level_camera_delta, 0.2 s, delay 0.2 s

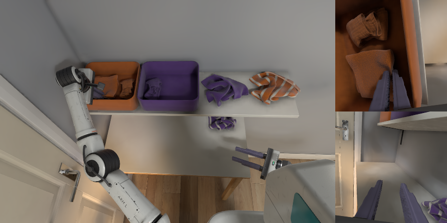R 226 996 357, -89 17 42, 43 0 90, 39. L -360 781 565, 2 93 37, -7 37 -93, 7. Base. Camera 1923, -7 86 51, 100 8 0

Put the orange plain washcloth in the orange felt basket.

R500500500 L500500500500500500513 B500500500
